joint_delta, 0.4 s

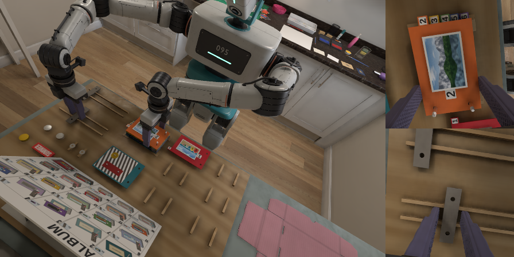R joints 94 56 -104 82 94 -81 25, 516 -382 30, 0 -1 -100, 0 100 -1, 36. L joints 103 -3 -109 80 -73 73 -11, 427 -75 52, 0 0 -100, -100 0 0, 95. Torso joints 362. Camera 793 135 684, -61 -12 -78, -47 86 23

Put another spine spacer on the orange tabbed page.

R500500500500500500500464 L500500500500500500500515
